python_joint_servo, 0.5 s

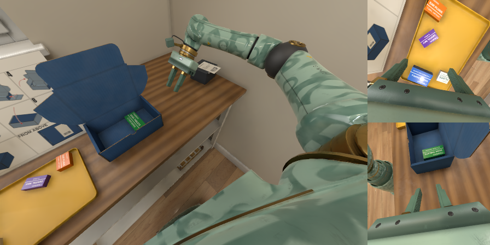R joints 97 46 -80 75 151 -100 -45, 579 -208 925, -13 59 -80, 97 23 1, 37. L joints 95 81 -77 113 130 -108 1, 448 394 909, 4 -12 -99, -91 -41 1, 102. Torso joints 219. Base. Camera 184 -36 1243, 52 -30 -80, -49 -87 0
right.servo_j([1.698, 0.799, -1.402, 1.317, 2.639, -1.749, -0.780])
right.gripper.move(0.037)
left.servo_j([1.655, 1.417, -1.338, 1.976, 2.269, -1.892, 0.023])
left.gripper.move(0.102)
torso.move(0.219)
base.move(0.000, 0.000, 0.000)

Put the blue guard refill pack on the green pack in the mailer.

right.servo_j([1.699, 0.799, -1.403, 1.318, 2.638, -1.749, -0.779])
left.servo_j([1.605, 1.517, -1.305, 1.828, 2.317, -1.932, -0.436])
